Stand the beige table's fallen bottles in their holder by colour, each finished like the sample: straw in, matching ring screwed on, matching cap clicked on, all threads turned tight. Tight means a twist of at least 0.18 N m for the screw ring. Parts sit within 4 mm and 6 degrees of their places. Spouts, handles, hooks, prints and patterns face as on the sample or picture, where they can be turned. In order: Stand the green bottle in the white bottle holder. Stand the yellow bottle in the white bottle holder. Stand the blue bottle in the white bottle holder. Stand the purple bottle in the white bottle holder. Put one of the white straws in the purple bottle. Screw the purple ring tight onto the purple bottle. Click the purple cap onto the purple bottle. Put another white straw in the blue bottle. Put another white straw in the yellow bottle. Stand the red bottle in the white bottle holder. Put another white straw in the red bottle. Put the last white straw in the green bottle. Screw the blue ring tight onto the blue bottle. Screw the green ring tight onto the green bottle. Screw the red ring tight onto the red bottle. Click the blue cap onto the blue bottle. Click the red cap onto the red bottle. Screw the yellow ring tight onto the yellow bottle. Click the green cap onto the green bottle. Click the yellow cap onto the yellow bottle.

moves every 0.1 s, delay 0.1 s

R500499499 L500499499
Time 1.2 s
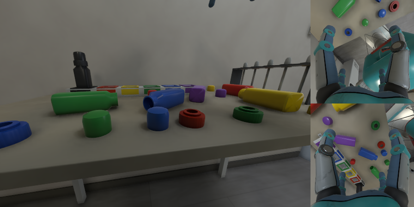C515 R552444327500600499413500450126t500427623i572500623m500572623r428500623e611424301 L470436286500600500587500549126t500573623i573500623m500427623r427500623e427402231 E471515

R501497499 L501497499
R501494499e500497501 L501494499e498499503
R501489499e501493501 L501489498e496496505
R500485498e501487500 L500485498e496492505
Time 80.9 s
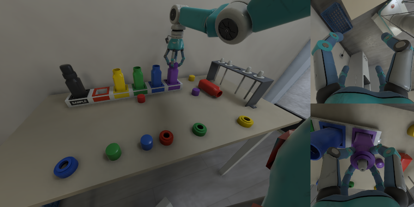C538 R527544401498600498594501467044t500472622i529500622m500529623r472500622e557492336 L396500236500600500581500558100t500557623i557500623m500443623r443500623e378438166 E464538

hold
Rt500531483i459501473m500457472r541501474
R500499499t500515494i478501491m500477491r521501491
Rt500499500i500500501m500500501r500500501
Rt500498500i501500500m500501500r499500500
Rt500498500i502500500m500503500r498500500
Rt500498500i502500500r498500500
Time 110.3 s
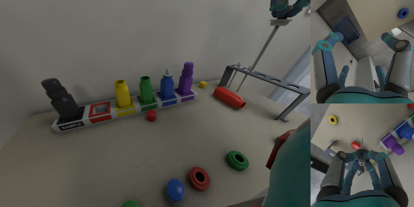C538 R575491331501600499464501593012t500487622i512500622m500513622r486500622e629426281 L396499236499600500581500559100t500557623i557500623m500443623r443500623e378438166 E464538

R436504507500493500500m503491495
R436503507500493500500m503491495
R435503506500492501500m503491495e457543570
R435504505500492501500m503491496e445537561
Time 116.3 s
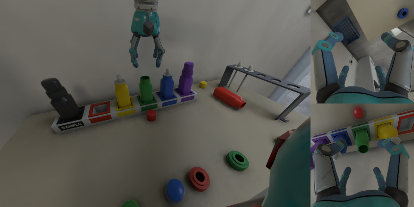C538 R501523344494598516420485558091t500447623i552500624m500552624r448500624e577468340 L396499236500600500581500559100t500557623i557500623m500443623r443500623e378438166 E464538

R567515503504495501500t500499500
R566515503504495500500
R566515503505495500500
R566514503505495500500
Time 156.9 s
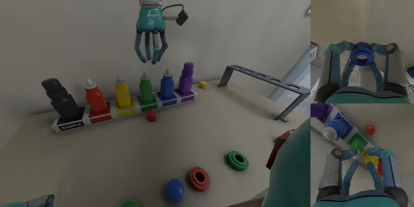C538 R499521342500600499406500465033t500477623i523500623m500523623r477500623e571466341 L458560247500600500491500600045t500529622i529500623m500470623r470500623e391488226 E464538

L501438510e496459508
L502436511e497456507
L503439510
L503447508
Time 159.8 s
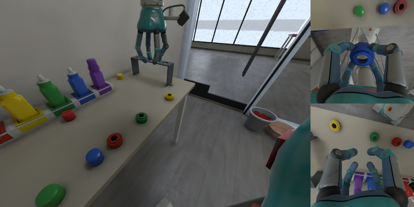C538 R499521342500600500406500465033t500477623i523500623m500523623r477500623e568466344 L459518254500600500491500600045t500529622i529500623m500470623r470500623e389457230 E464538

B484480428
B489479438
L499499500 B494478448
R499499501 B500476463
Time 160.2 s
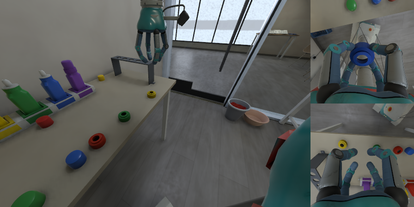C538 R499521342500600500406500465033t500477623i523500623m500523623r477500623e572466341 L459518254500600500491500600045t500529622i529500623m500470623r470500623e390457231 E464538

B507475474
B518474477
R499500501 B530474477
B539474469
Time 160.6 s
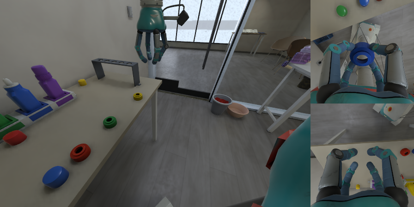C538 R499520342500600500406500465033t500477623i523500623m500523623r477500623e570466341 L459517254500600500491500600045t500529622i529500623m500470623r470500623e391457228 E464538

B542474460
B541473462
B536472473
B527470488
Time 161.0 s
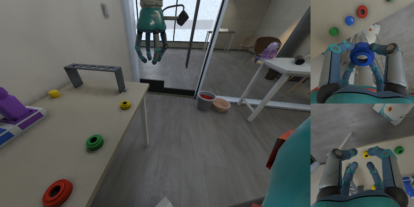C538 R499521342500600499406500465033t500477623i523500623m500523623r477500623e571466340 L459518254500600500491500600045t500529622i529500623m500470623r470500623e391457227 E464538

B515469505
R501497497 L502498496
hold
R500498498
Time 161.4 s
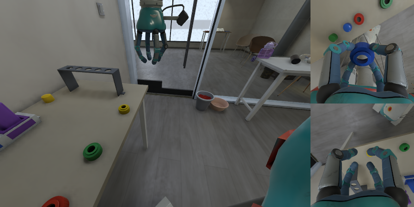C538 R499521342500600499406500465033t500477623i523500623m500523623r477500623e572466340 L459518254500600500491500600045t500529622i529500623m500470623r470500623e390457232 E464538

hold
hold
hold
B500500500
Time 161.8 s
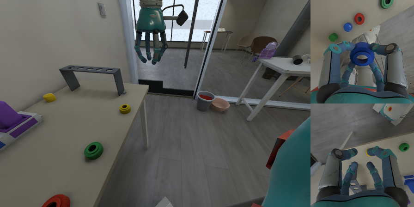C538 R499521342500600499406500465033t500477623i523500623m500523623r477500623e571466341 L459518254500600500491500600045t500529622i529500623m500470623r470500623e390457231 E464538

E511500
E534500
E566500
E598500
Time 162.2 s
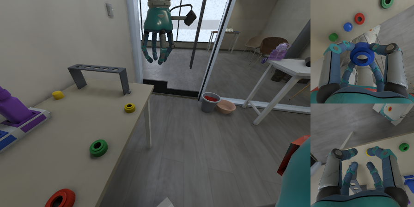C538 R508521342500600499404500473033t500477623i523500623m500523623r477500623e580466335 L461518257500600500499500600045t500529622i529500623m500470623r470500623e391457239 E469538

E625500
E644500
E652500
E649500
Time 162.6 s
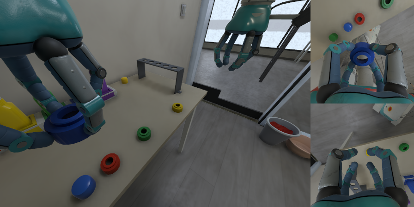C538 R565521323500600499403500526033t500477623i523500623m500523623r477500623e623466280 L481518274500600500550500587045t500529622i529500623m500470623r470500623e412457294 E499538

E634500
E611500
Li479501491m499522490r522501490 E579500
Li479501491m499522490r522501490
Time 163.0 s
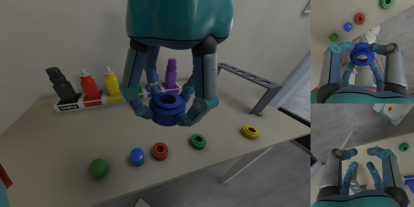C538 R607521271499600500435500576033t500477623i523500623m500523623r477500623e631466202 L511518278500600500590500543045t500529622i529500623m500470623r470500623e465457334 E534538

Li479501491m499522490r522501490
Li479501492m499522491r522501491
Li479501492m499522491r522501491
Li479501492m499522491r522501491
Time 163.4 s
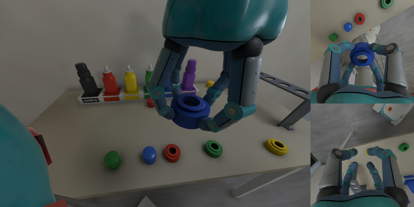C538 R610521263499600500440500580033t500477623i523500623m500523623r477500623e629466193 L514518277500600500593500536045t500529622i529500623m500470622r471500622e472457336 E538538

Li479501492m499522491r522501491
Li479501491m499522491r522501491
L500499502500498500500t500481492i472501487m499529486r528501486
L500499510500492500500t500474487i463501479m499537478r537501478
L501500520500484500500i463501478m499538477r538501477
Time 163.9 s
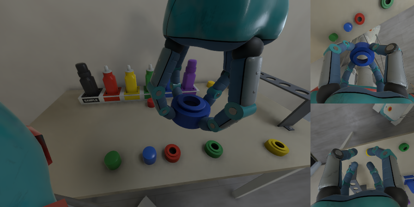C538 R610521263499600500440500580033t500477623i523500623m500523623r477500623e629466193 L514518278500600500593500537045t500529622i529500623m500471622r471500622e472457336 E538538

L501501533500474500500t500474487i463501478m499538477r537501478
L502502544501465500500i463501478m499538477r537501477
L503502553501458500500i463501478m499538477r537501477
L503502557501455500500i463501478m499538477r537501478
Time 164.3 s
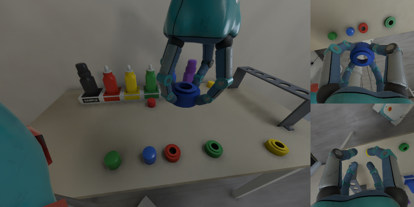C538 R610521263499600500440500580033t500477623i523500623m500523623r477500623e629466193 L515518291500600500573500569044t500529622i529500622m500471622r471500622e462458340 E538538

L503502558501454499500
L504503558501455499500
L504503558500455500500
L503502557500454500500e488500501
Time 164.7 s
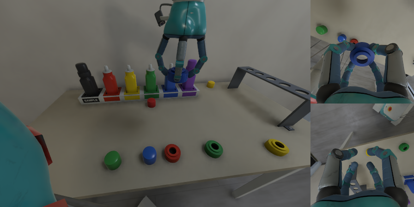C538 R610521263499600500440500580033t500477623i523500623m500523623r477500623e629466193 L517520317500600500513500599044t500529622i529500622m500471622r471500622e449458342 E538538

L503502557501454500500e495498500
L504502557501455500500
L504501558501455500500i463501478m499538477r537501478
L504502558501454500500i463501478m499538477r537501478
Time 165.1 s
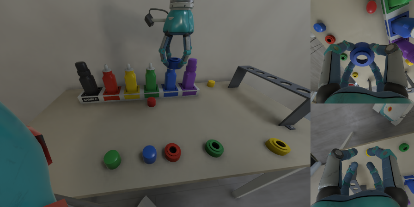C538 R610519263499600500440500580033t500477623i523500623m500523623r477500623e629465193 L519520342500600499446500584044t500529622i529500622m500471622r471500622e446457343 E538538

L503504556501455500500i463501478m499538477r537501478
L503505554501457500500i463501478r537501478
L503509548501462500500i463501478r537501478
L502514539501469500500i463501478m499538478r537501478
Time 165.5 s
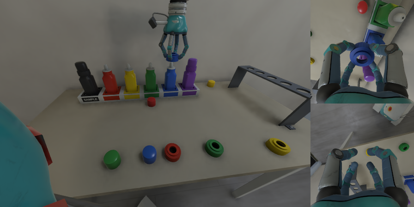C538 R610519263500600500440500580033t500477623i523500623m500523623r477500623e629465193 L520522367500600499405500532044t500529622i529500622m500471622r471500622e453460342 E538538

L501515524501480500500i463501477m499538477r537501478
L500513511501490500500i463501477m499538477r537501478
L500506504i463501477m499538477r537501478
Li463501478m499537478r537501478
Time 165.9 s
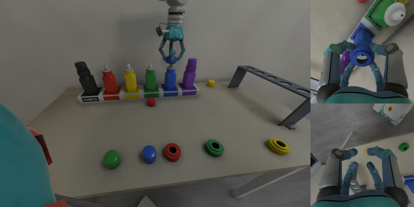C538 R610519263499600500440500580033t500477623i523500623m500523623r477500623e629465193 L521530379500600499400500499044t500529622i529500622m500471622r471500622e461466340 E538538

Li463501478m499537478r537501478
L499498499i463501478m499538478r537501478
Li463501478m499538478r537501478
Li463501478m499538478r537501478
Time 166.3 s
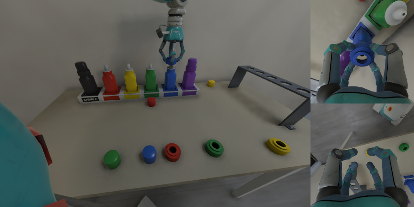C538 R610519263499600500440500580033t500477623i523500623m500523623r477500623e629465193 L521530380500600500400500499044t500529622i529500622m500471622r471500622e461466340 E538538

Li463501478m499538478r537501478
Li463501477m499538477r537501478
L500500500500500499500i463501477m499537477r537501478
L502504502i463501478m499537478r537501478
L503509503501500498500i463502478m499537478r537502478
L502511501i463502478m499537478r537502478
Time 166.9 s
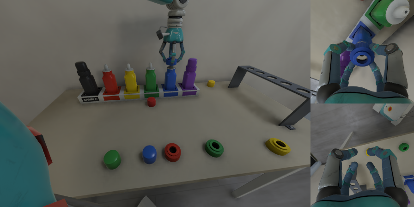C538 R610519263499600500440500580033t500477623i523500623m500523623r477500623e629465193 L522531380501600500400501499044t500529622i529500622m500471622r471500622e461466340 E538538

L500511500i463502478m499537478r537502478
L499510499i463502478m499537478r537502478
L499507499i463502478m499537478r537502478
L499504499i463502478m499537478r537502478
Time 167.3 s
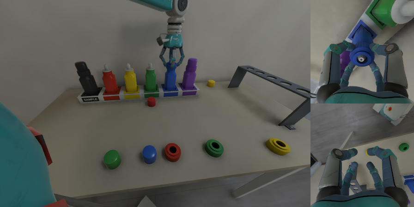C538 R610519263499600500440500580033t500477623i523500623m500523623r477500623e629465193 L522536381502600500400502499044t500529622i529500622m500471622r471500622e462469340 E538538

Li463502478m499537478r537502478
Li463502478m499537478r537502478
Li463502478m499537478r537502478
L499499500t500470484i459501472m499542472r541501473
L499502500t500469482i458501470m499543470r543501470
L500503499500507500500i457501470m499543470r543501470
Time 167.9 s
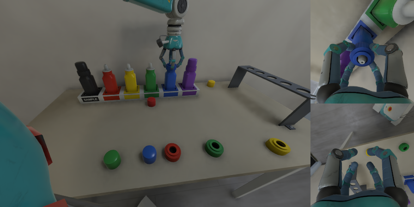C538 R610519263499600500440500580033t500477623i523500623m500523623r477500623e629465193 L522537381502600501400502499044t500528622i529500622m500471622r471500622e462470340 E538538

L500502499500526500500i457501470m499543470r543501470
L499500499500544500500i457501470m499543469r543501470
L499499500501552500500i457501470m499543469r543501470
L500499500501553500500i457501470m499543470r543501470
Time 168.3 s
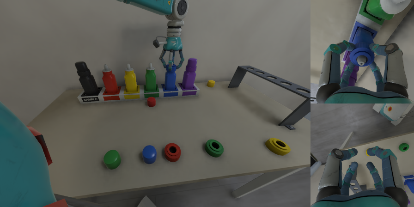C538 R610519263499600500440500580033t500477623i523500623m500523623r477500623e629465193 L522538381502600500406502535044t500528622i528500622m500471622r471500622e463471340 E538538

L500500499501553500500i457501470m499543470r543501470
L500500499501553499500i457501470m499543470r543501470
L499499499501554499500i457501470m499543470r543501470
L499500500501554500500i457501470m499543470r543501470
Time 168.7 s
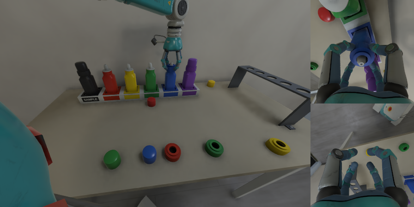C538 R610519263499600500440500580033t500477623i523500623m500523623r477500623e629465193 L522538381502600500459501591044t500528622i529500622m500471622r471500622e463471340 E538538

L500500500501553500500i458501470m499543470r543501470
L500500499501553500500i457501470m499543470r543501470
L499500499501553500500i457501470m499543470r543501470
L499500499500554499500i458501470m499543470r543501470
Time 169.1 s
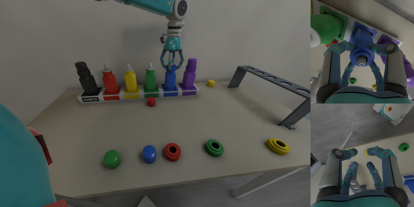C538 R610519263499600500440500580033t500477623i523500623m500523623r477500623e629465193 L522539381502600501545499589044t500528622i528500622m500471622r471500622e463472340 E538538

L499500499500554499500i458501470m499543470r543501470
L499500499501553500500i458501470m499543470r543501470
L499500499501553500500i458501470m499543469r543501470
L499500499500553500500i458501470m499543470r543501470
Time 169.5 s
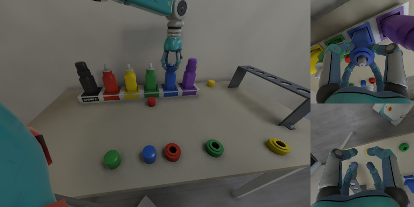C538 R610519263499600500440500580033t500477623i523500623m500523623r477500623e629465193 L522539381502600501592498539044t500528622i528500622m500471622r471500622e462472340 E538538

L499500500500553500500i458501470m499543470r543501470
L499500500501553500500i458501470m499543470r543501470
L499500499501554500500i458501470m499543470r543501470
L499500499500553500500i458501470m499543470r543501470
